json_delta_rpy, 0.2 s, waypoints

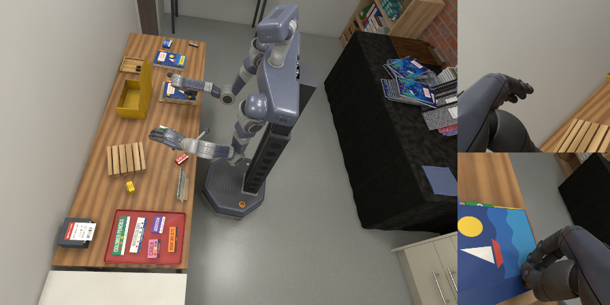R 454 -256 53, -1 0 -100, -54 -84 1, 0, tips 27 51 118, 23 56 125, 3 56 125, -10 43 56, -22 42 51. L 439 297 330, 56 -14 -82, -79 20 -57, 96, tips 15 12 123, 21 -106 124, 4 -106 125, -13 -107 122, -28 -104 102. Base. Camera 182 913 1322, -4 -53 -85, -98 -16 14

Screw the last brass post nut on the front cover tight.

{"right": {"position": {"x": -0.3, "y": -1.2, "z": 5.8}, "rotation": {"roll": 0.4, "pitch": 0.1, "yaw": 0.2}, "thumb": {"thumb_x": -7.5, "thumb_y": -6.6, "thumb_z": 2.5}, "index": {"index_x": -0.9, "index_y": -1.5, "index_z": -1.5}, "middle": {"middle_x": 2.5, "middle_y": -2.0, "middle_z": -3.0}, "ring": {"ring_x": 0.5, "ring_y": -2.5, "ring_z": 3.0}, "little": {"little_x": 1.0, "little_y": -1.5, "little_z": 2.0}}, "left": {"position": {"x": 0.2, "y": 0.9, "z": -0.3}}, "base": {"forward": 0.0, "left": 0.1, "turn_left": 0.0}}
